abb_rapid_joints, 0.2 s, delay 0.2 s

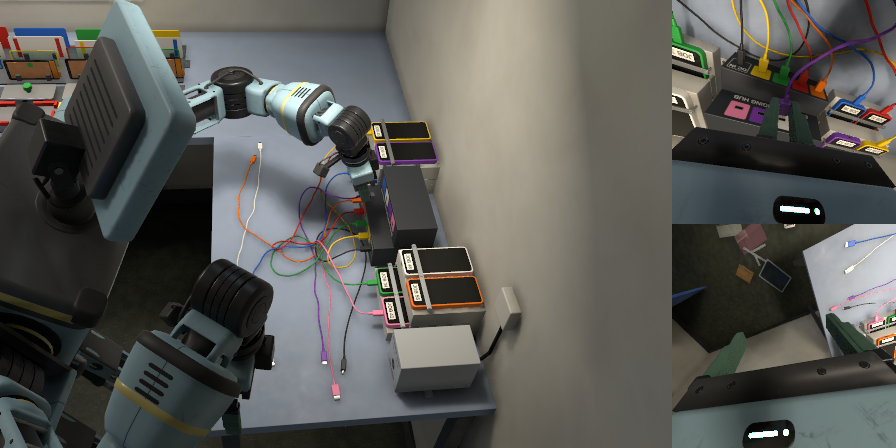R joints 149 48 -83 102 -60 114 -118, 420 -248 382, 0 0 -100, 0 100 0, 110. L joints 108 57 -73 92 74 -91 50, 588 386 142, 24 8 -97, -30 95 0, 15. Torso joints 406. Base. Camera 523 -656 1184, 0 67 -74, 100 7 7
T_ROB_R: MoveAbsJ [148.5,48.0,-82.5,102.5,-60.4,114.1,-117.7], vmax, fine, tool0;
T_ROB_R: g_MoveTo 110.0;
T_ROB_L: MoveAbsJ [107.7,56.6,-72.9,91.6,73.9,-90.6,50.1], vmax, fine, tool0;
T_ROB_L: g_MoveTo 14.7;
Set_torso [406.2];
Set_base [0.0,0.0,0.0];

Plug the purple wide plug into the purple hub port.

T_ROB_R: MoveAbsJ [148.5,48.1,-82.5,102.5,-60.4,114.1,-117.7], vmax, fine, tool0;
T_ROB_L: MoveAbsJ [107.1,51.6,-75.8,85.6,73.2,-85.2,43.8], vmax, fine, tool0;
T_ROB_L: g_MoveTo 0.2;
Set_base [0.2,0.1,0.0];
